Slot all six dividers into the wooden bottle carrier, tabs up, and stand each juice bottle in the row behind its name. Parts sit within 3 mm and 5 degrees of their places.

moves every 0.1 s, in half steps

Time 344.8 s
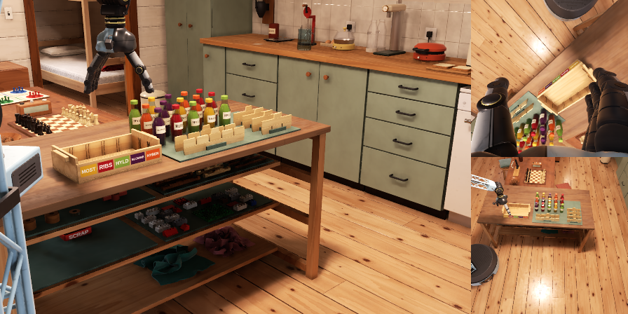C519 R411578658499600500400500507153t500408676i530590678m500590678r470590678e374448566

hold
B500500498
B500500492
B500500483
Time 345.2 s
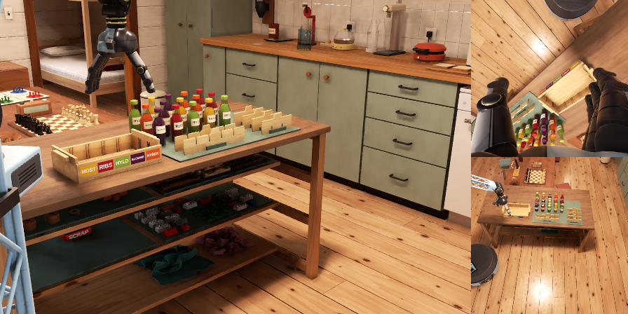C519 R413578657500600500400500509153t500408676i530590678m500590678r470590678e374448566

B500500475
R501500499 B500500467
R501500499 B500500459
B500500451
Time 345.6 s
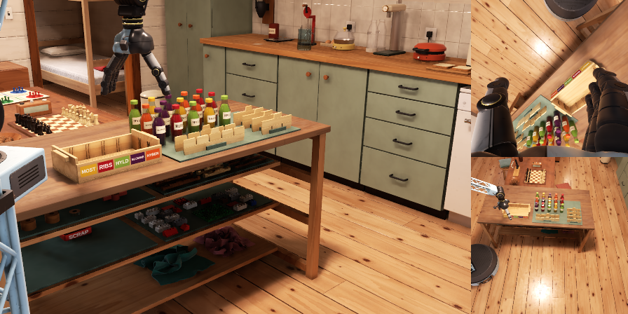C519 R428578650500600500402500519153t500408676i530590678m500590678r470590678e379448564

R503500500 B500500444
B500500438
R501500499 B500500433
B500500428
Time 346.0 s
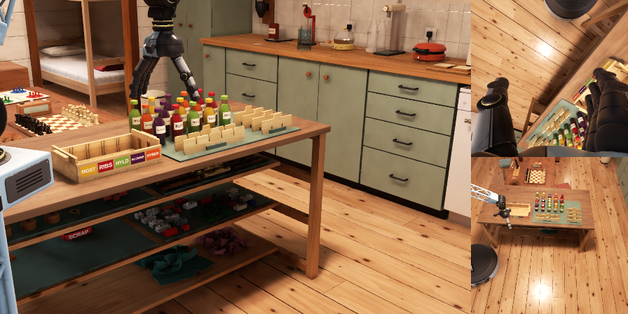C519 R452578634499600500407500536153t500408676i530590678m500590678r470590678e388448559

B500500424
R501500499 B500500421
B500500419
B500500417
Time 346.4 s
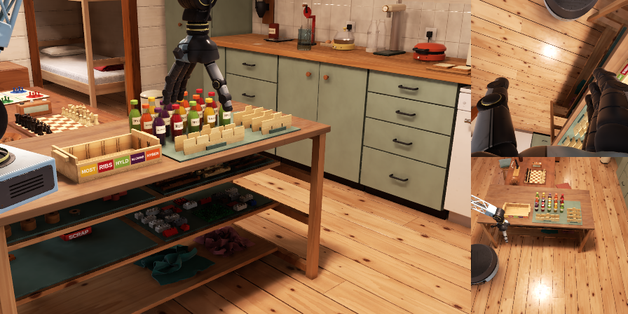C519 R475578612499600500416499554153t500408676i530590678m500590678r470590678e399448549

B500500417
B500500418
B500500419
B500500421
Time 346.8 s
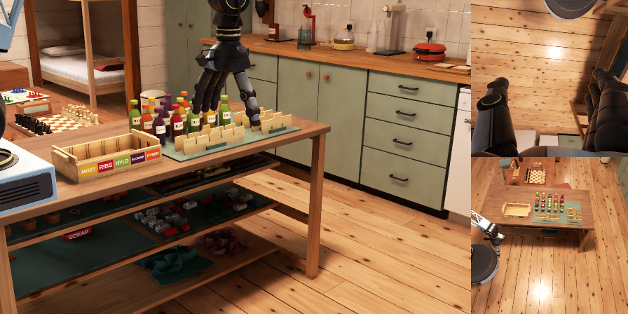C519 R495578581499600500431499572153t500408676i530590678m500590678r470590678e407448538

B500500424
B500500429
B500500434
B500500439
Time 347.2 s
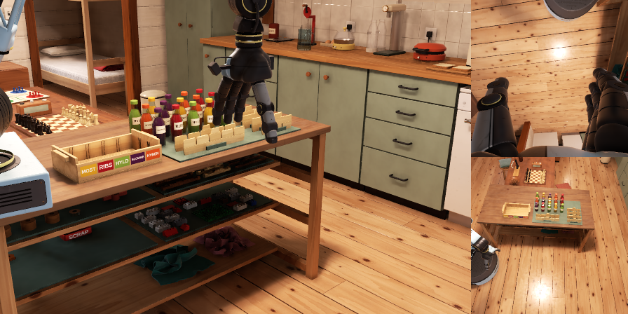C519 R508578547499600500449499586153t500408676i530590678m500590678r470590678e411448526

R499498501 B500500445
B500500453
B500500460
R500500503 B500500468
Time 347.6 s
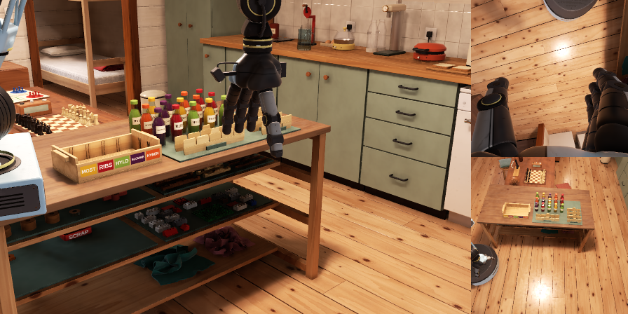C519 R511578526499600500461499592153t500408676i530590678m500590678r470590678e413448518

B500500476
B500500485
R500500503 B500500493
B503500498
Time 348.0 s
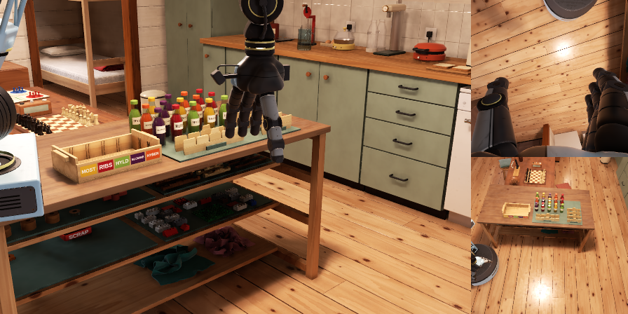C519 R512578520499600500464499593153t500408676i530590678m500590678r470590678e413448515

B509500500
B516500500
B522500501
B529500501
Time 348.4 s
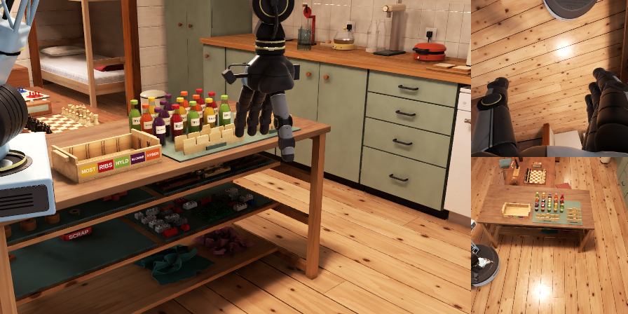C519 R518578523500600500464499593153t500408676i530590678m500590678r470590678e419448517

B536500500
B543500500
B548500500
B554500500
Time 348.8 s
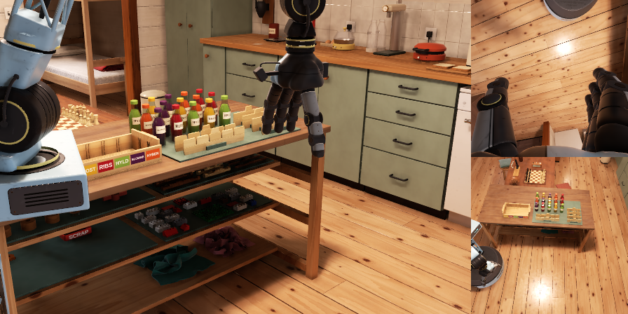C519 R535578530499600500464500593153t500408676i530590678m500590678r470590678e434448523

B559500500
B563500500
B567500500
B570500500
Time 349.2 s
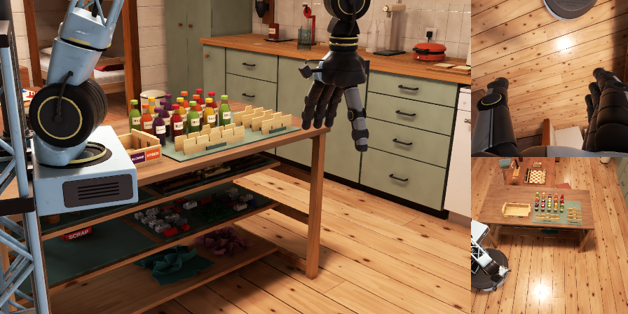C519 R560578539500600500464500593153t500408676i530590678m500590678r470590678e458448532

B573500500
B575500500
B577500500
B577500500
